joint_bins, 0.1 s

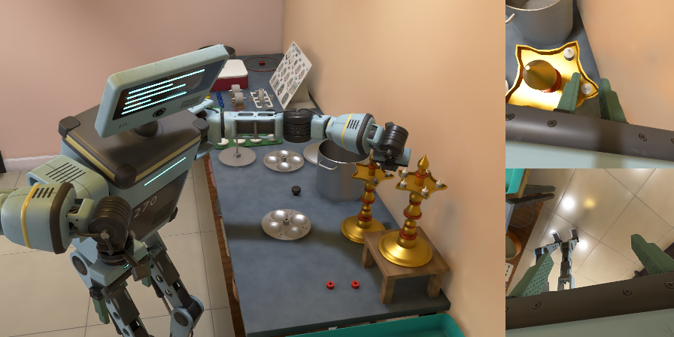R joints 16 122 21 118 123 -85 35, 373 -374 383, 0 0 -100, 0 -100 0, 110. L joints 114 37 -82 38 -133 104 99, 612 578 287, -15 58 -80, 97 26 0, 27. Torso joints 437. Base. Camera 994 -837 1169, -46 71 -54, 84 55 0

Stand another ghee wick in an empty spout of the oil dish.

128 128 128 128 128 128 128 255 132 129 127 122 127 127 121 62 128 128 128 128
